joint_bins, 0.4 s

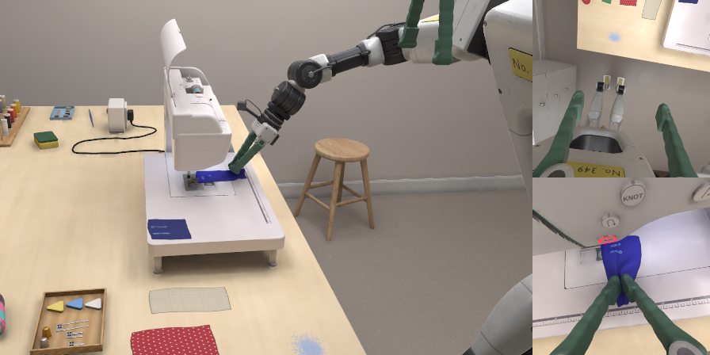R joints 43 77 -35 90 -37 -13 86, 580 -642 869, 57 0 -82, 0 -100 0, 2. L joints 169 -5 -88 93 -81 53 -167, 350 -64 1328, 0 0 -100, 0 -100 0, 124. Torso joints 476. Camera 842 891 1517, -21 -89 -40, -98 20 6

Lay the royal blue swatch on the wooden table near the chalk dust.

113 170 135 173 131 132 167 8 128 127 127 127 128 128 127 255 128
